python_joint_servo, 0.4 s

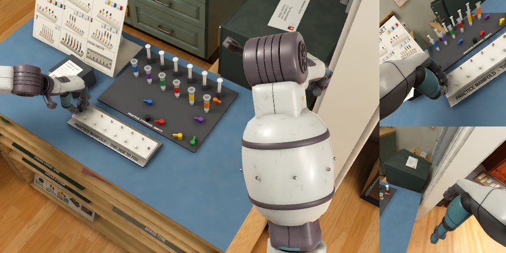R joints 114 31 -46 91 57 -110 42, 792 -155 492, 0 0 -100, 100 0 0, 119, tips 21 -14 152, 30 130 154, 6 130 155. L joints 93 95 -86 127 50 -51 58, 552 490 52, 0 0 -100, -98 -17 0, 7, tips 22 -42 153, 34 -71 154, 9 -69 154. Torso joints 470. Base. Camera 285 -440 1189, 36 44 -82, 76 -65 -2
right.servo_j([1.987, 0.539, -0.805, 1.589, 0.991, -1.916, 0.728])
right.gripper.move(0.119)
right.move_thumb(0.021, -0.014, 0.152)
right.move_index(0.030, 0.130, 0.154)
right.move_middle(0.006, 0.130, 0.155)
left.servo_j([1.628, 1.664, -1.502, 2.214, 0.867, -0.891, 1.006])
left.gripper.move(0.007)
left.move_thumb(0.022, -0.042, 0.153)
left.move_index(0.034, -0.071, 0.154)
left.move_middle(0.009, -0.069, 0.154)
torso.move(0.470)
base.move(0.000, 0.000, 0.000)

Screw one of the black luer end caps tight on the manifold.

left.servo_j([1.604, 1.685, -1.479, 2.163, 1.061, -0.741, 0.638])
left.gripper.move(0.000)
left.move_thumb(0.022, -0.054, 0.149)
left.move_index(0.032, -0.065, 0.152)
left.move_middle(0.009, -0.063, 0.152)
